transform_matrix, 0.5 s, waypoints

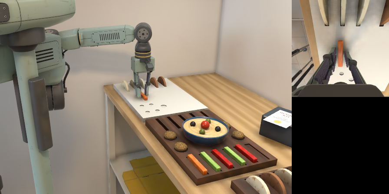R 702 10 41, 0 0 -100, 85 -52 0, 24. Base. Camera -270 -729 517, 74 55 -38, 60 -80 2
matrix: 0.519 0.855 0.000 0.702 0.855 -0.519 0.001 0.010 0.001 0.000 -1.000 0.041; gripper: 0.024
base: 0.000 0.000 0.000

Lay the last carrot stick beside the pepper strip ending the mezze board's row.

matrix: 0.518 0.855 0.000 0.702 0.855 -0.518 0.001 0.010 0.001 0.000 -1.000 0.042; gripper: 0.011
